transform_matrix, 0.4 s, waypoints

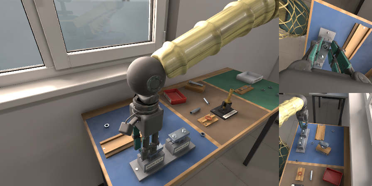R 505 108 102, -1 0 -100, 98 19 -1, 28. Camera 238 228 465, 80 -31 -51, -36 -93 -1
matrix: -0.188 0.982 -0.006 0.505 0.982 0.188 0.002 0.108 0.003 -0.006 -1.000 0.102; gripper: 0.028

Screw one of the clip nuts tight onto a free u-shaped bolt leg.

matrix: -0.881 0.473 -0.005 0.505 0.473 0.881 -0.003 0.108 0.003 -0.005 -1.000 0.102
